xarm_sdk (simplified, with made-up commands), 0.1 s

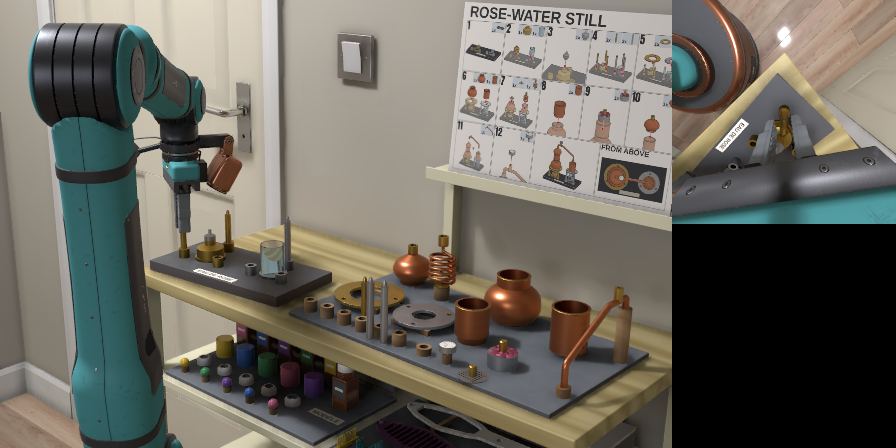R 350 358 84, -1 0 -100, 31 95 0, 22. Camera -443 -1133 598, 58 76 -29, 80 -61 0
arm.set_servo_cartesian([349.5, 358.1, 84.2, 179.9, -0.5, 161.8])
arm.set_gripper_position(167)

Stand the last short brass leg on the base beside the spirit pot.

arm.set_servo_cartesian([349.8, 357.0, 110.0, 179.9, -0.4, 161.8])
